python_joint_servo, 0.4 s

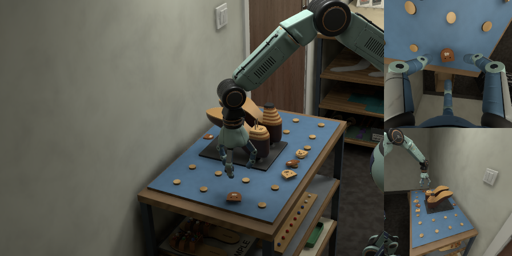R joints -38 41 86 -4 50 -120, 442 356 126, -1 0 -100, -94 33 0, 70, tips 0 -43 146, 37 22 146, -37 22 146. Torso joints 309. Base. Camera -188 1582 1001, 47 -75 -47, -86 -50 -7
arm.servo_j([-0.671, 0.717, 1.493, -0.075, 0.869, -2.088])
arm.gripper.move(0.070)
arm.move_thumb(0.000, -0.043, 0.146)
arm.move_index(0.037, 0.022, 0.146)
arm.move_middle(-0.037, 0.022, 0.146)
torso.move(0.309)
base.move(0.000, 0.000, 0.000)

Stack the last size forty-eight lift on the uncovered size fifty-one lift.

arm.servo_j([-0.688, 0.845, 1.459, -0.084, 0.767, -2.222])
arm.move_middle(-0.038, 0.022, 0.146)
